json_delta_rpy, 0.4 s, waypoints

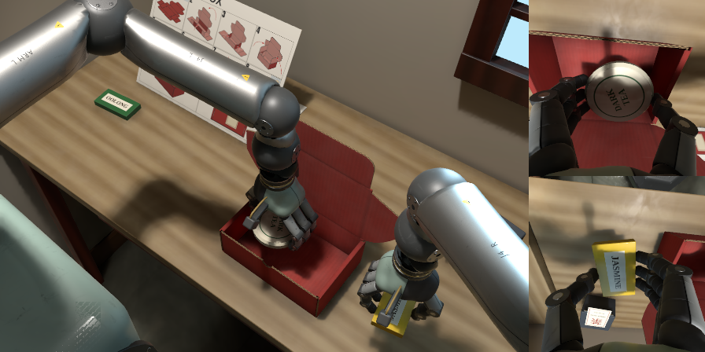R 512 -248 143, 5 1 -100, -21 98 -1, 50, tips 0 -34 145, 23 33 147, 0 33 147, -23 33 147. L 531 18 107, 6 0 -100, -4 100 0, 93, tips 0 59 145, 23 -48 146, 0 -52 146, -23 -48 147. Base. Camera 66 -349 990, 47 41 -78, 65 -76 -1

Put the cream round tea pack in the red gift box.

{"right": {"position": {"x": 0.6, "y": 0.4, "z": 0.2}, "grip": 0.28, "thumb": {"thumb_x": 0.0, "thumb_y": 10.7, "thumb_z": -2.3}, "index": {"index_x": 0.0, "index_y": -6.8, "index_z": -1.0}, "middle": {"middle_x": 0.0, "middle_y": -4.8, "middle_z": -0.8}, "ring": {"ring_x": 0.0, "ring_y": -6.9, "ring_z": -1.0}}, "left": {"position": {"x": 3.9, "y": -20.8, "z": -78.1}, "rotation": {"roll": -0.2, "pitch": 3.1, "yaw": -0.3}, "grip": 0.62, "thumb": {"thumb_x": 0.0, "thumb_y": -13.2, "thumb_z": 1.0}, "index": {"index_x": 0.0, "index_y": 5.7, "index_z": 0.0}, "middle": {"middle_x": 0.0, "middle_y": 10.9, "middle_z": 0.0}, "ring": {"ring_x": 0.0, "ring_y": 5.5, "ring_z": 0.0}}, "base": {"forward": -0.2, "left": 0.0, "turn_left": 0.0}}
